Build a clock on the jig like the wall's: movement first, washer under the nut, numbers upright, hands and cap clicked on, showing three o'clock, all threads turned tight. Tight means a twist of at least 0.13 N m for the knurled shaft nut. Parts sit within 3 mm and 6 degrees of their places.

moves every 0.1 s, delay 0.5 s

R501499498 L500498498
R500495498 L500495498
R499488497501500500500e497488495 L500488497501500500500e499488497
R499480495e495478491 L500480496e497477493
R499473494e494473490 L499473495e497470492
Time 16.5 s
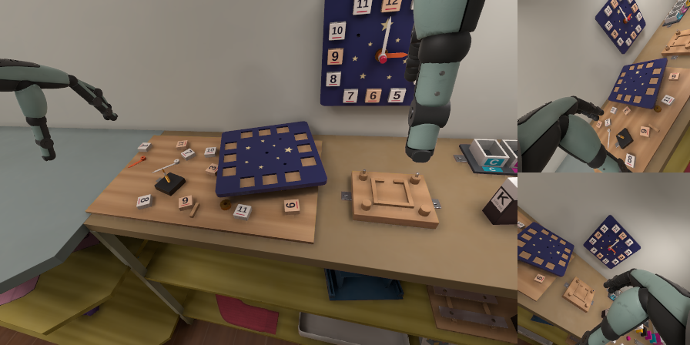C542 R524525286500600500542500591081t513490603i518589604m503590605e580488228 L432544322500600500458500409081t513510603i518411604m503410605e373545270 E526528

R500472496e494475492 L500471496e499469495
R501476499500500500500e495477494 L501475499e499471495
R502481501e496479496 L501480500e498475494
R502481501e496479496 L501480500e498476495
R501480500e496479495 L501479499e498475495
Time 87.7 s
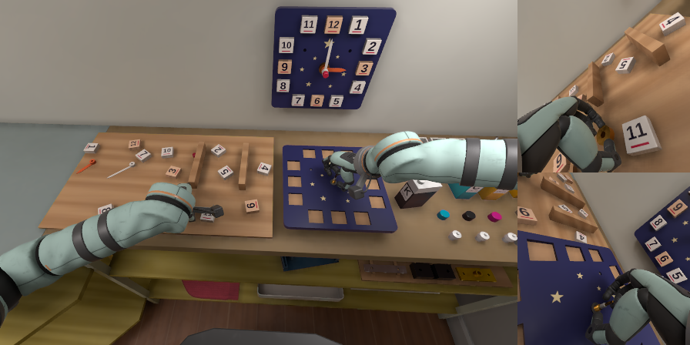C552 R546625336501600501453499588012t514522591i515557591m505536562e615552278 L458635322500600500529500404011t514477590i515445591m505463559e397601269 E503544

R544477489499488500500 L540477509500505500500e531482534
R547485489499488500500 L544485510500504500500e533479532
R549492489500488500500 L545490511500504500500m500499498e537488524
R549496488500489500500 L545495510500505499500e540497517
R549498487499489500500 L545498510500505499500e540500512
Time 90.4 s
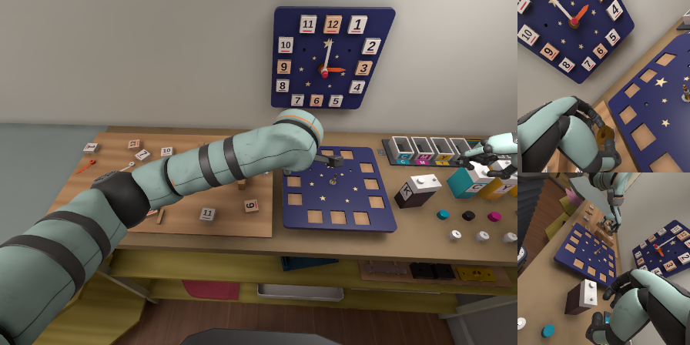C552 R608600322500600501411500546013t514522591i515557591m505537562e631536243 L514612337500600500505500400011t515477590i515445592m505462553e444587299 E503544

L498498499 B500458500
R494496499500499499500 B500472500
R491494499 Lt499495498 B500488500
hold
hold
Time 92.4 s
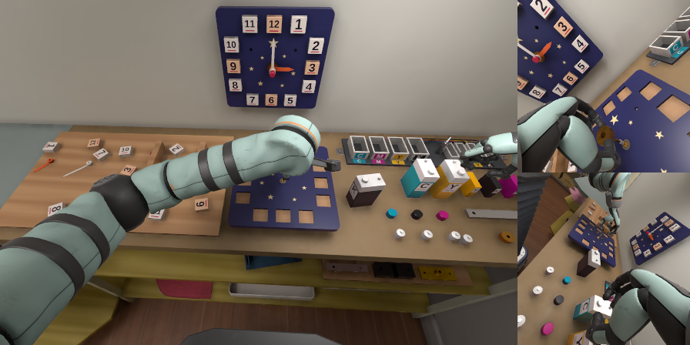C552 R608600322500600500411500545013t514522591i515557591m505537562e631536244 L514615336501600500505500400011t514477590i515445592m505462553e443589298 E503544

L502506498502500501500
L501508498
L499509499
L499508499500500500500
L498506499
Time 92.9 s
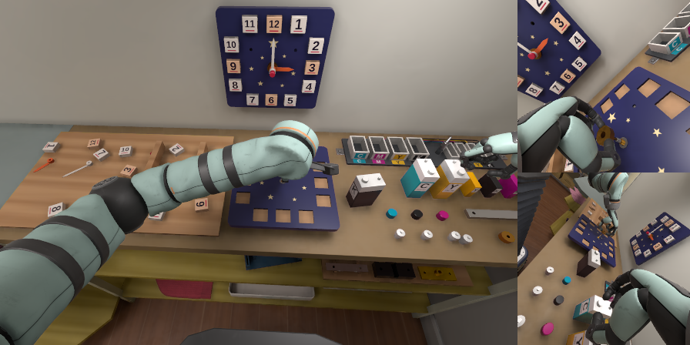C552 R608600322500600500411500545013t514522591i515557591m505537562e631536244 L514617336501600500505500400011t514477590i515445592m505462553e443589297 E503544

L499503498
L499500499
hold
hold
L499499499
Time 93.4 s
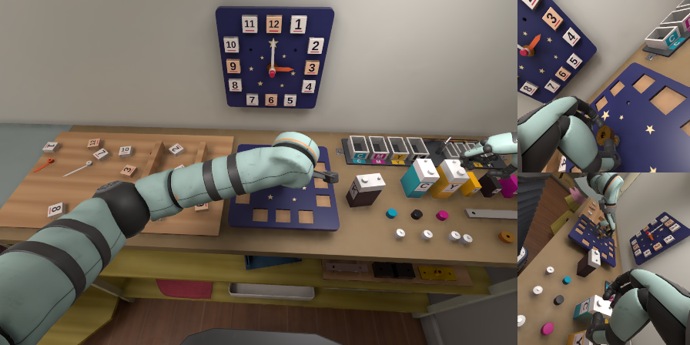C552 R608600322500600500411500545013t514522591i515557591m505537562e631536244 L515622336499600502505502400011t514477590i515445592m505462553e443591296 E503544

L499500499
L499501499
L499501499
L499501499
L499502499
L499502499
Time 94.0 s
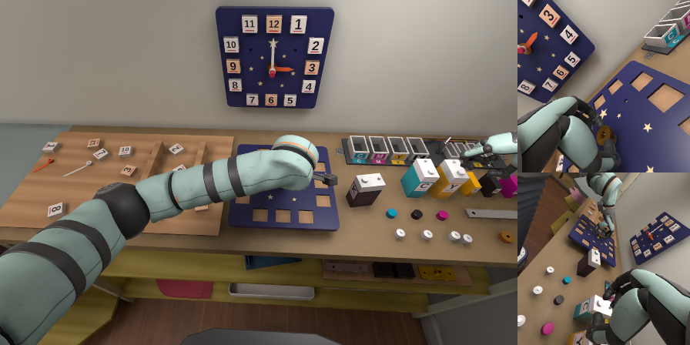C552 R608600322500600500411500545013t514522591i515557591m505537562e631536244 L515623336499600501505501400011t514477590i515445592m505462553e443591296 E503544

L499502499
hold
L499501499
hold
hold
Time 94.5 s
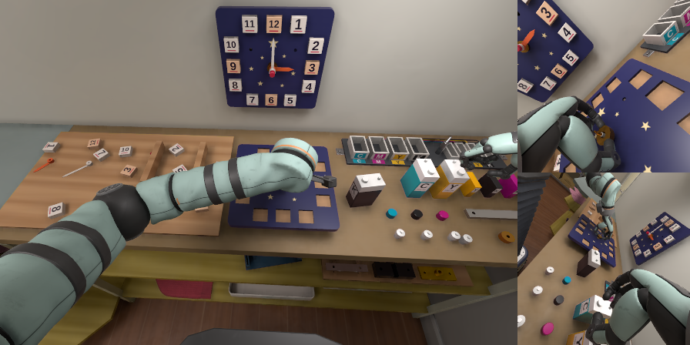C552 R608600322500600500411500545013t514522591i515557591m505537562e631536244 L515625336499600501505501400011t514477590i515445592m505462553e443592296 E503544

L499501499499521500500
L499501499499542500500
L499501499500549500500
L499501498500550500500
L499501498500550500500
L499501499500550499500
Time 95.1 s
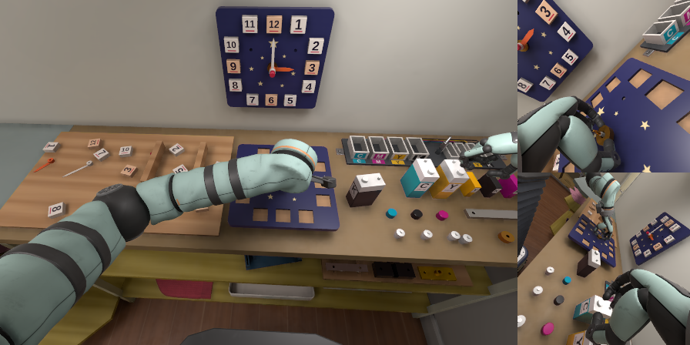C552 R608600322500600500411500545013t514522591i515557591m505537562e631536244 L515625336500600502505502400011t514477590i515445591m505462552e443592296 E503544

L499501499499549499500
L499501499500549500500
L499500500500549500500
L499500500500550500500
L499500499500550499500
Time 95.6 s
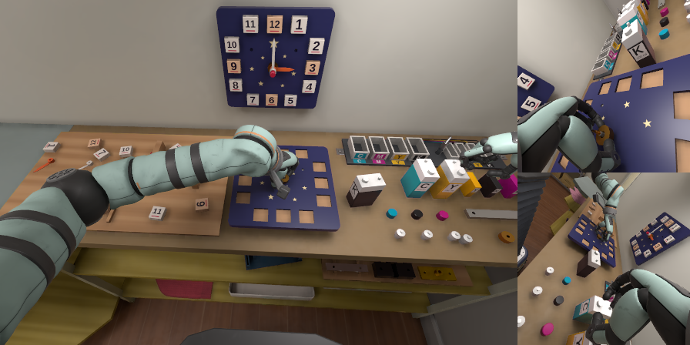C552 R608600322500600500411500545013t514522591i515557591m505537562e631536244 L515625336500600501427500432011t514477590i515445591m505462552e427584299 E503544

L499500499500550499500
L499500499500550500500
L499500499500546500500
L499500499500529500500
hold
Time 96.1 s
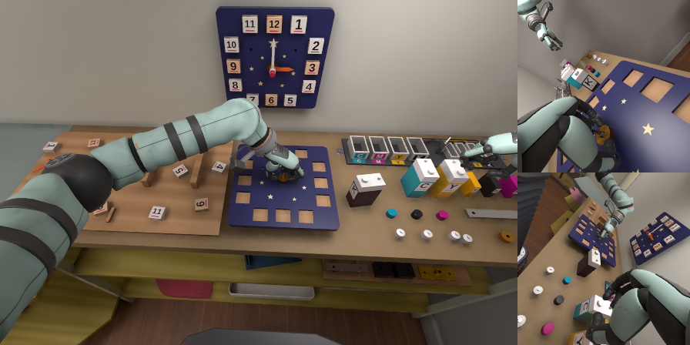C552 R608600322500600500411500545013t514522591i515557591m505537562e631536244 L515626336500600500402500518011t514477590i515445591m505462552e432579302 E503544

L499500498500502501500
hold
hold
Lt500496499i501506498
L499499499t500499500i500502500
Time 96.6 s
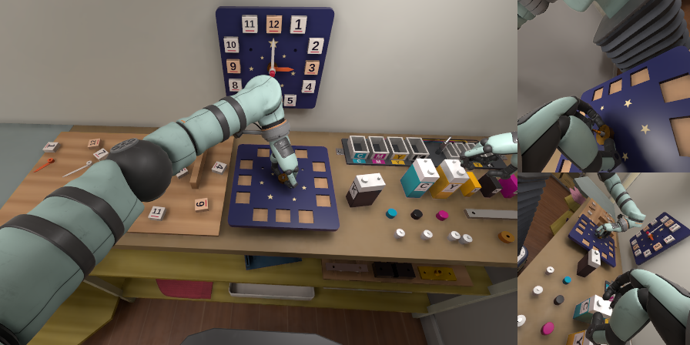C552 R608600322500600501411500545013t514522591i515557591m505537562e631536244 L514626336501600499444501583011t515477590i515445591m505462552e456573303 E503544

Lt500501500i500499500
L499498499t500502500
L499490498t500503500i500498500
L499483498500497500500t499503500i499498500
L498486498500480500500t499504500i499495500m500501501
L498494498500462499500m500501505
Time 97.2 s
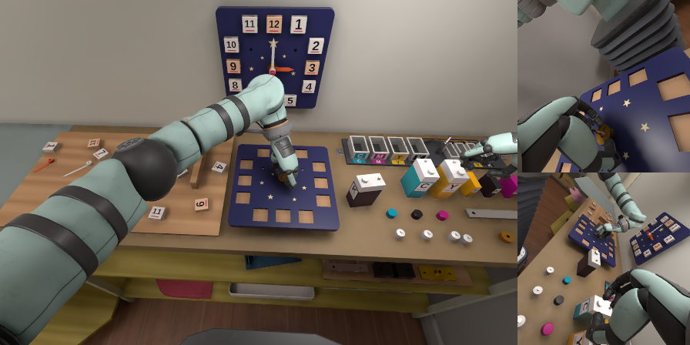C552 R608600322500600500411500545013t514522591i515557591m505537562e631536244 L514625336500600499446501584011t515477590i515445591m505462552e458573303 E503544

L497498499500454499500
L498499499500452499500m500500505
L499499499500451499500m500500505
L500499498500452499500m500500505
R500499499 L500498498500452499500
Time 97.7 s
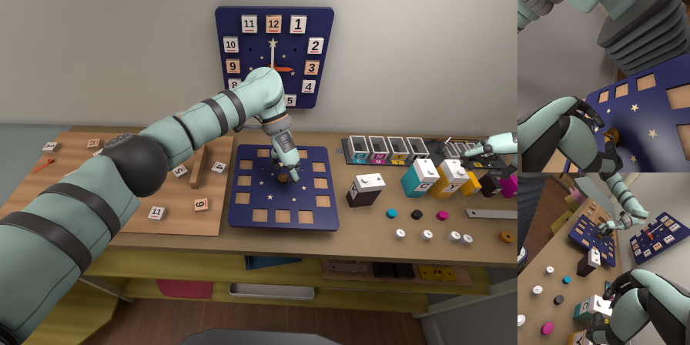C552 R608600322500600500411500545013t514522591i515557591m505537562e631536243 L514621336500600500435500576017t514481590i514442592m505462553e451573304 E503544

L499498498500452499500m500500502
L499499499500453499500
L499499500500455499500
L500498500501472499500
L499498500501490500500
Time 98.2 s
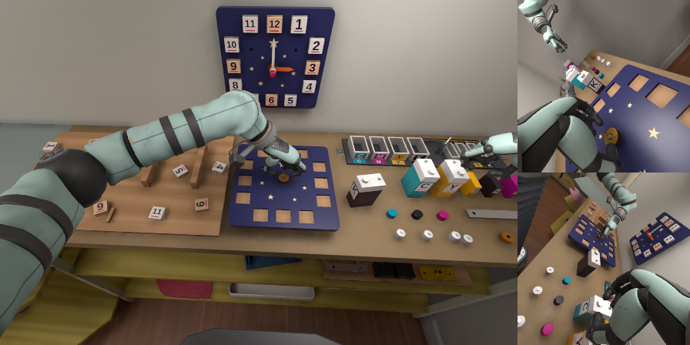C552 R608600322500600500411500545013t514522591i515557591m505537562e631536243 L514621336500600500400500497020t514483590i514439591m505463560e428577302 E503544

L499499499500498500500
hold
hold
L499498499t500502504i500497505m500500504
Lt500509511i500488512m499496519
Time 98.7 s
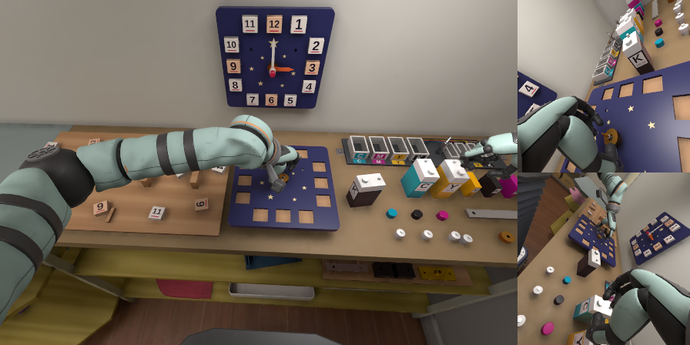C552 R608600322500600500411500545013t514522591i515557591m505537562e631536244 L514621336501600501431501428020t514483590i514439591m505463562e425576301 E503544

Lt502519514i501478513m498478537
Lt501523509i503477507m498456538
Lt500519503i504485501m499452525
Lt498510499i503493499m500465508
Lt498506499m500482500
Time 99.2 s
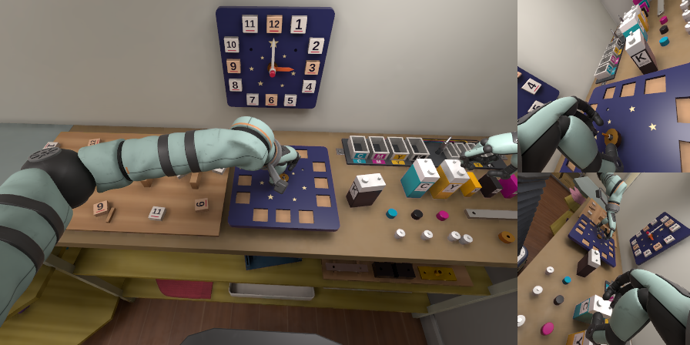C552 R608600322500600500411500545013t514522591i515557591m505537562e631536244 L515621336501600501432501427021t514484592i514437594m505463564e425577301 E503544

Li501499500
hold
hold
hold
hold
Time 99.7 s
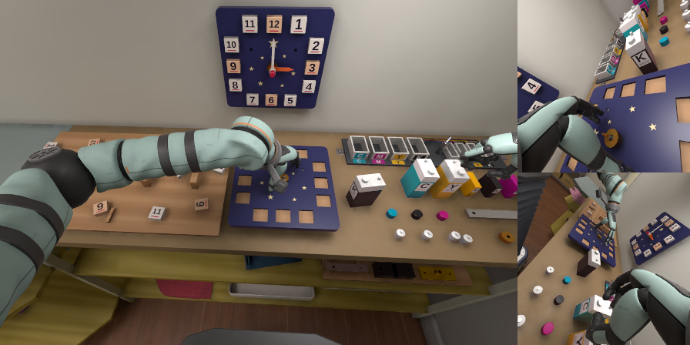C552 R608600322500600500411500545013t514522591i515557591m505537562e631536244 L514621336501600501432501427081t514508603i517411604m503415606e425577301 E503544

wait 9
L506502507
L512504514
L508502510
L502499503
hold
hold
hold
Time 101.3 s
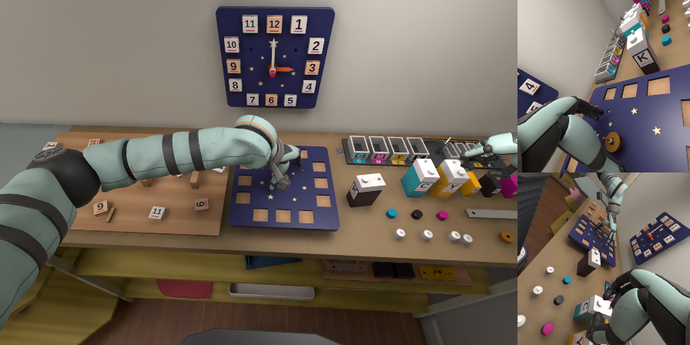C552 R608600322500600500411500545013t514522591i515557591m505537562e631536244 L517622338501600501432501427081t513511603i518411604m503410605e427577302 E503544

L499499499
L500499503
L502499513
L503498519
L505498516
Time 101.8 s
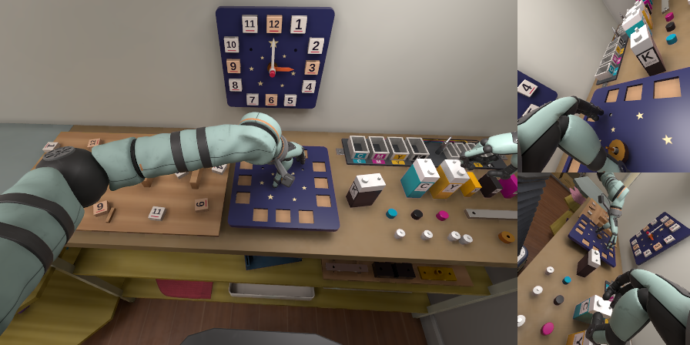C552 R608600322500600500411500545013t514522591i515557591m505537562e631536244 L518622340501600501432501427081t513511603i518411604m503410605e430577302 E503544

L507498512t500498501
L512498506t501497501
L514499501t502496501
L513499494t504496501
L509498488t505497501
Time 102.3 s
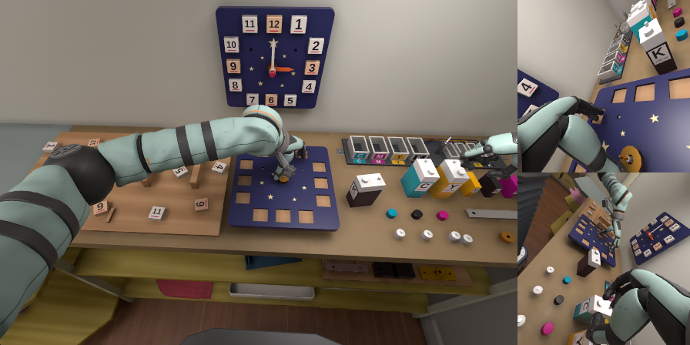C552 R608600322500600500411500545013t514522591i515557591m505537562e631536244 L519622346501600501432501427081t512513602i518411604m503410605e432576303 E503544

L504498484t507500501
L498499484
L491499486t504505499
L487499491t501507498
L485499498t499506498
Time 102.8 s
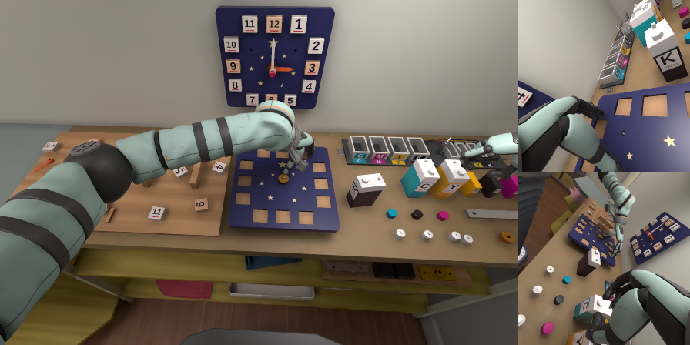C552 R608600322500600500411500545013t514522591i515557591m505537562e631536243 L526622347501600501431501427081t509507604i518411604m503410605e439576303 E503544

L485499503t497506498
L488499508t495504498
L493499513t494501499
L500498514t494498500
L506499512t495495502
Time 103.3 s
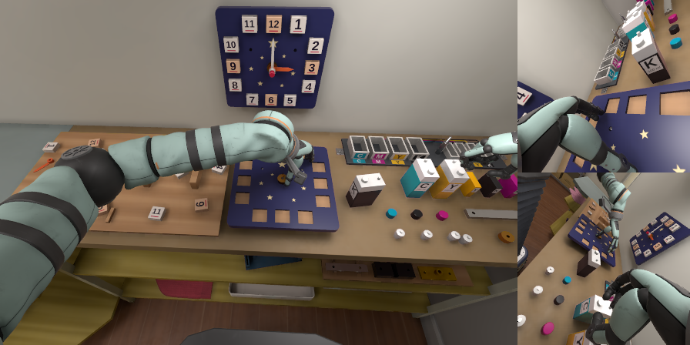C552 R608600322500600500411500545013t514522591i515557591m505537562e631536244 L523623342501600501432502427081t518508604i518411604m503410605e435577303 E503544

L511499507t497494502
L513498501t499493502
L513498495t502494502
L510499490t504497501
L505499486t506499501
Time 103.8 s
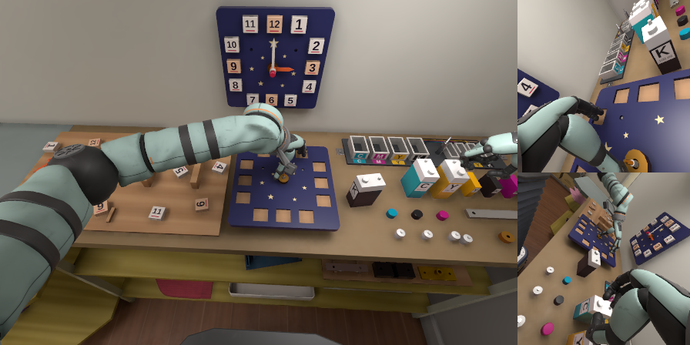C552 R608600322500600500411500545013t514522591i515557591m505537562e631536244 L520623347501600501432501427081t512516600i518411604m503410605e434576303 E503544

L499499484t506502500
L492499486t505504499
L487499490t504507499
L484499496t500507498
L484499502t498506498
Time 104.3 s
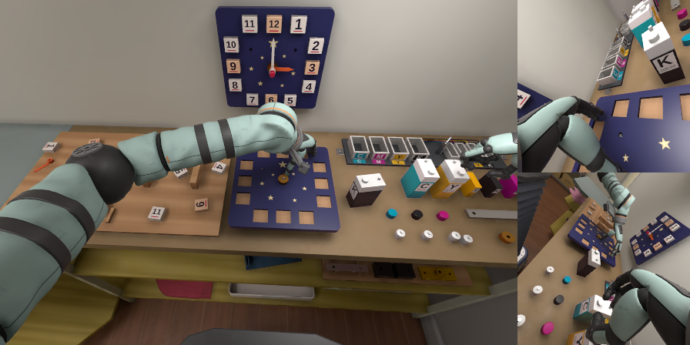C552 R608600322500600500411500545013t514522591i515557591m505537562e631536243 L526623346501600501432501427081t509506604i518411604m503410605e440576303 E503544

L487499508t495503498
L492498512
L499498514t495498501
L506498513t496496502
L511499508t496494502
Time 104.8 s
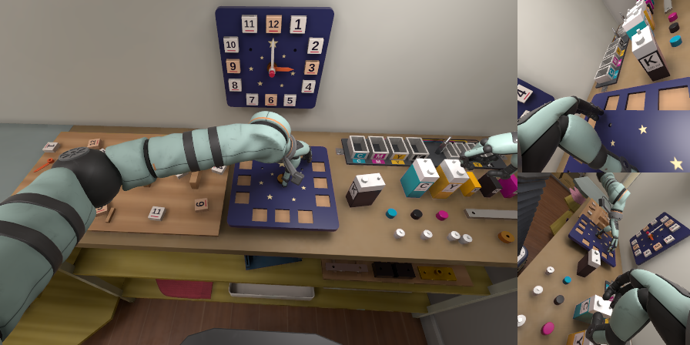C552 R608600322500600501411500545013t514522591i515557591m505537562e631536244 L522623342501600501432501427081t518510603i518411604m503410605e434578303 E503544

L513499502t502493502
L513498496t504494502
L510498491t506496501
L505498486t507498501
L500499484
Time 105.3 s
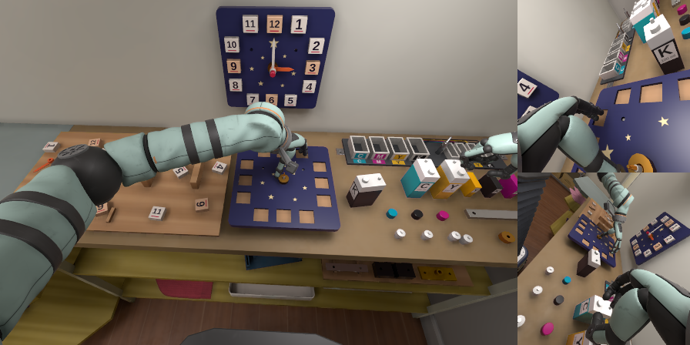C552 R608600322500600500411500545013t514522591i515557591m505537562e631536244 L521623348501600501432501427081t510514602i518411604m503410605e435577303 E503544

L493499486t504502500
L488499490t502503499
L485499495t499504499
L485499501t497505498
L487498507t495506498
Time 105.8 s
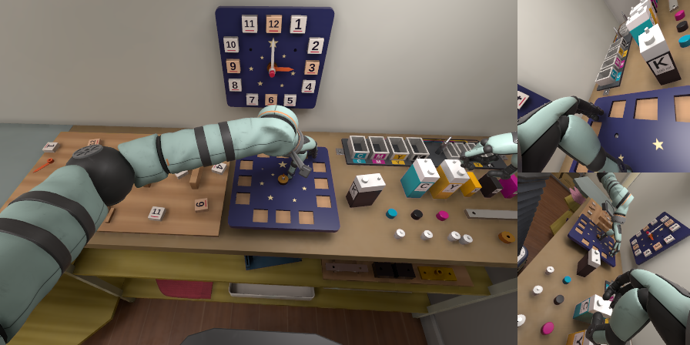C552 R608600322500600500411500545013t514522591i515557591m505537562e631536243 L526623345501600501432501427081t513504604i518411604m503410605e439577303 E503544

L491498513t494503499
L497499515t493499500
L501498514t494495501
L498498511t496493501
L495498507t498493502
